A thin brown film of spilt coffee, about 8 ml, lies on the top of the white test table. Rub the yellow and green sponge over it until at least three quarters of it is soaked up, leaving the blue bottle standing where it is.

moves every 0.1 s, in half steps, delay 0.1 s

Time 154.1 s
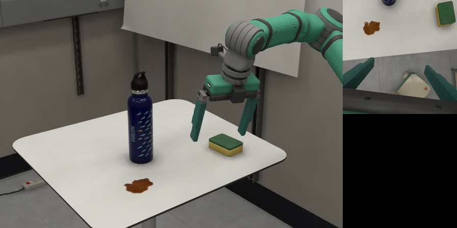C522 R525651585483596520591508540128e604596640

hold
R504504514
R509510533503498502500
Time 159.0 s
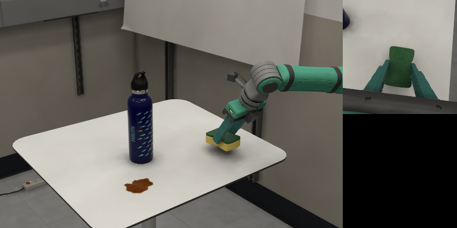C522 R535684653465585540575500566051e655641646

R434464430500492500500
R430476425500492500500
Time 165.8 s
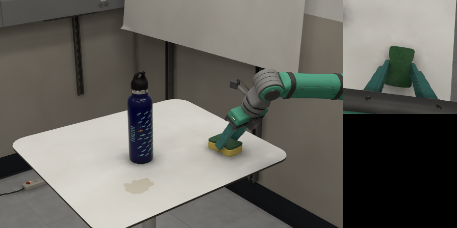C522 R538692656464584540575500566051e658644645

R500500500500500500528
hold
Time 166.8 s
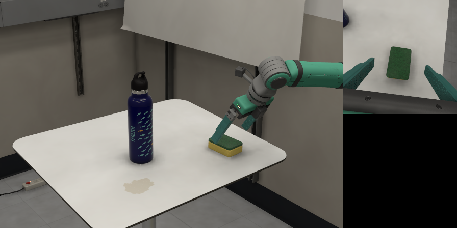C522 R542679652464584540575500566128e660637645

R516422479
R511438485
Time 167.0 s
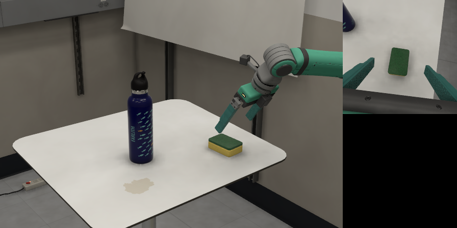C522 R544669650464584540575500566128e662631644

R508460491
hold
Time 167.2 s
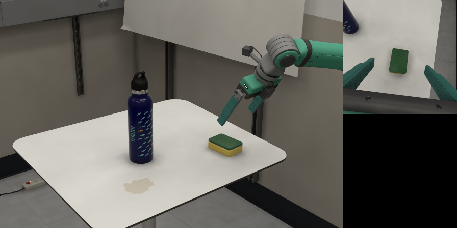C522 R545663648464584540575500566128e662626644

R502498501
hold
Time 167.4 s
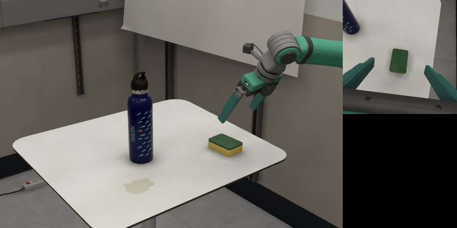C522 R545663648464584540575500566128e662625643

hold
hold
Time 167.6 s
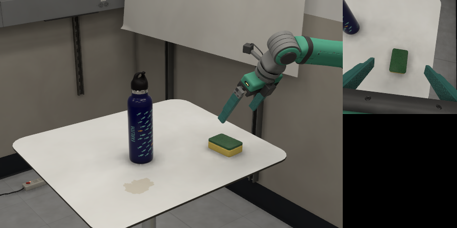C522 R545663648464584540575500566128e662625643

hold
hold
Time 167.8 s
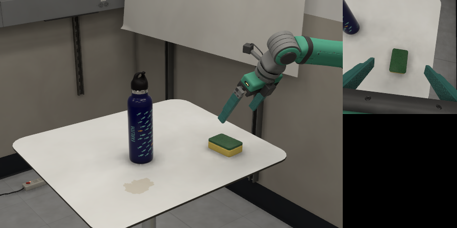C522 R545663648464584540575500566128e662625643

hold
hold
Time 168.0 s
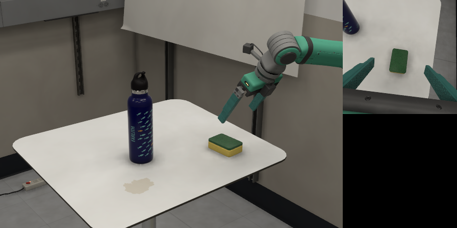C522 R545663648464584540575500566128e662625643

hold
hold
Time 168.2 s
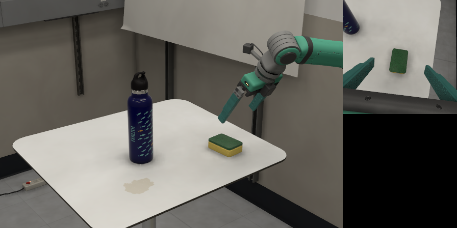C522 R545663648464584540575500566128e662625643

hold
hold
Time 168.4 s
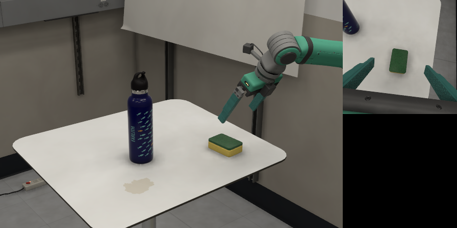C522 R546663649464584540575500566128e662625643

R499498497
hold
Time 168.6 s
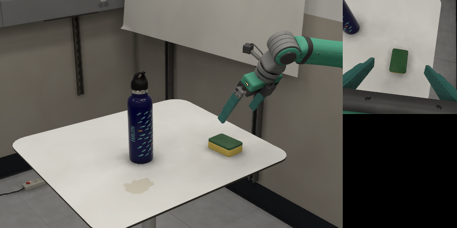C522 R545663648464584540575500566128e662625643

R501500503
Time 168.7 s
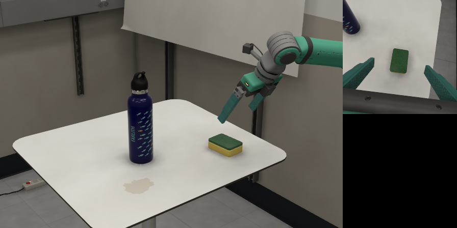C522 R545662648464584540575500566128e662625643

hold
hold
R502500501
done
